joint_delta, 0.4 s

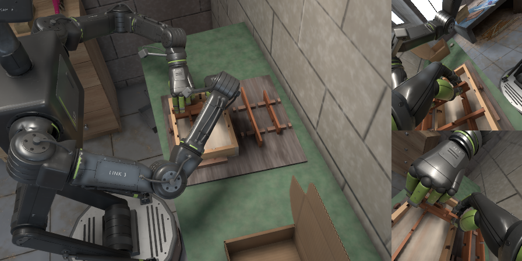R joints 57 7 -48 75 76 -79 -39, 493 73 137, -6 10 -99, 1 99 10, 2, tips 15 37 124, 25 54 126, 6 54 125, -10 43 56, -22 42 51. L joints 55 47 -61 112 98 -64 -36, 383 73 135, -6 -15 -99, 1 99 -15, 2, tips 15 -37 124, 24 -54 126, 6 -55 125, -10 -40 62, -21 -40 56. Torso joints 451. Base. Camera 389 -744 1021, 3 62 -78, 98 -17 -10

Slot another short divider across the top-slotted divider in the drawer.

R486496496475501511471498t503524490i496487495m499489494r500500500l501500501 L482493492483493508482498t503475489i496515494m499511494r500499495l500499497
